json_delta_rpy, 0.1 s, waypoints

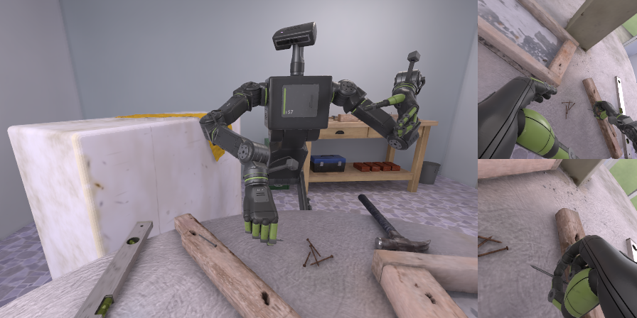R 657 -221 58, 0 0 -100, 100 8 0, 0, tips 18 39 105, 20 52 107, 7 45 64, -10 42 58, -22 41 52. L 462 145 335, 13 -91 -40, -85 -31 42, 96, tips 15 12 123, 21 -106 124, 4 -106 125, -13 -107 122, -28 -104 102. Camera 1111 -287 395, -96 1 -27, 1 100 -2

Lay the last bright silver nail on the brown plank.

{"right": {"position": {"x": 16.8, "y": -24.2, "z": 6.4}, "rotation": {"roll": -0.2, "pitch": -0.3, "yaw": -12.5}, "thumb": {"thumb_x": 0.2, "thumb_y": 2.7, "thumb_z": -1.2}, "index": {"index_x": -0.5, "index_y": -2.7, "index_z": -1.5}, "middle": {"middle_x": 0.0, "middle_y": 0.1, "middle_z": 0.0}, "ring": {"ring_x": -0.2, "ring_y": -0.5, "ring_z": -0.1}, "little": {"little_x": 0.9, "little_y": -0.7, "little_z": 0.7}}, "left": {"position": {"x": 0.2, "y": -0.1, "z": -0.3}}}
